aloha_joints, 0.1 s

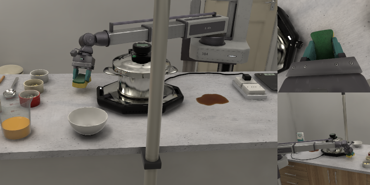R joints 50 216 209 25 -69 -52, 674 -641 69, 54 -3 -84, -6 -100 0, 48. Torso joints 653. Base. Camera 2120 -190 703, -90 -11 -42, -14 99 4
[0.879, 0.216, 0.209, 0.437, -1.197, -0.905, 0.51, 0.653, 0.000, 0.000, 0.000]

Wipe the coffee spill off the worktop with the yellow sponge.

[0.880, 0.216, 0.209, 0.437, -1.196, -0.905, 0.50, 0.653, -0.012, 0.049, -0.052]
